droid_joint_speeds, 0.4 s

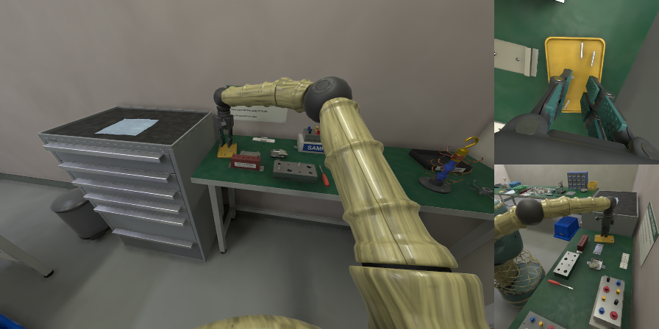R joints 116 14 52 61 -51 -79 59, 944 -73 54, -2 1 -100, 42 91 0, 26. Torso joints 420. Base. Camera 137 -18 466, 80 -17 -57, -21 -98 0

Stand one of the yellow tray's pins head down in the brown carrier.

[-0.08, -0.07, -0.04, -0.23, 0.06, -0.06, 0.05, 0.77, 0.000, 0.000, 0.000, 0.000]
